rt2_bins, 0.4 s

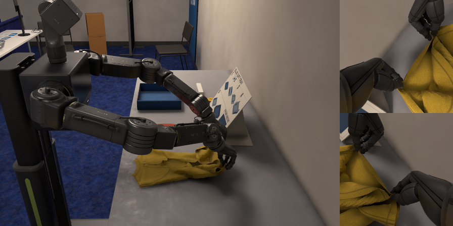R 681 -96 78, 0 0 -100, 96 30 0, 0, tips 12 36 104, 18 41 105, 3 41 106, -10 38 102, -23 40 92. L 679 55 78, 0 0 -100, -96 29 0, 0, tips 13 -33 105, 19 -43 106, 3 -39 106, -11 -38 102, -23 -40 92. Base. Camera 434 -1044 808, 2 89 -46, 100 -2 1

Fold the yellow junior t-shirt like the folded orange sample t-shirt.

0 141 128 105 128 128 128 255 128 128 128 128 128 128 128 128 128 128 128 128 128 128 128 140 128 105 128 128 128 255 128 128 128 128 128 128 128 128 128 128 128 128 128 128 128 128 128 128
